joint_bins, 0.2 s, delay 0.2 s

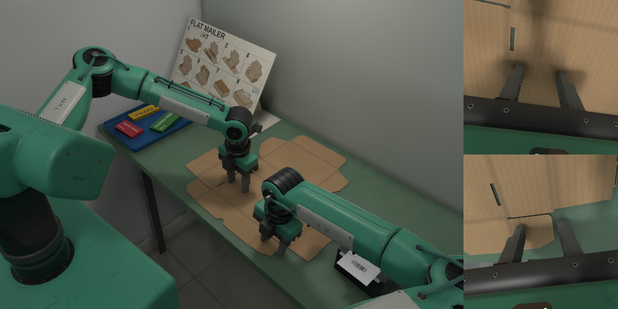R joints 92 33 -100 114 -93 75 -92, 500 -71 15, 2 9 -100, -11 -99 -10, 46. L joints 103 29 -116 95 101 -70 55, 606 129 15, -1 0 -100, -11 -99 0, 46. Torso joints 516. Base. Camera -17 -411 826, 57 51 -65, 65 -76 -3

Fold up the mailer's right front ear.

128 127 128 128 128 128 129 106 127 128 128 127 127 129 128 107 128 128 128 128
